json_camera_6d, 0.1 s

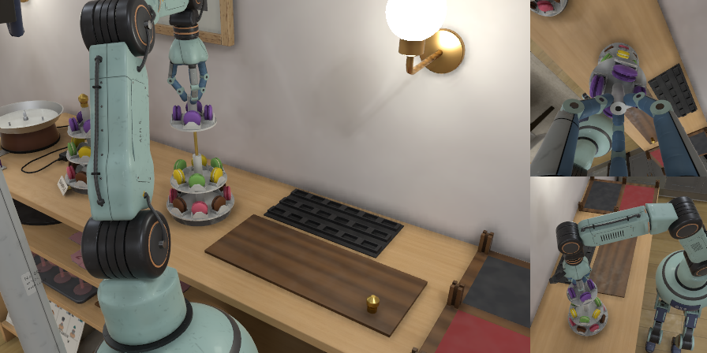R -185 -202 1355, 2 88 48, 98 8 -17, 17, tips 0 -17 146, 14 9 147, -15 8 147. Base. Camera 1656, -1 -88 -48
{"arm": {"position": [-0.185, -0.202, 1.355], "rotation": [0.190, -0.474, 0.860, 0.982, 0.078, -0.174], "gripper": 0.017, "thumb": [0.000, -0.017, 0.146], "index": [0.014, 0.009, 0.147], "middle": [-0.015, 0.008, 0.147]}, "base": [0.000, 0.000, 0.000]}

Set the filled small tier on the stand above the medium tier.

{"arm": {"position": [-0.184, -0.200, 1.357], "rotation": [0.185, -0.465, 0.866, 0.982, 0.069, -0.173], "gripper": 0.003, "thumb": [0.000, -0.010, 0.143], "index": [0.003, 0.003, 0.141], "middle": [-0.004, 0.002, 0.142]}, "base": [0.000, 0.000, 0.000]}
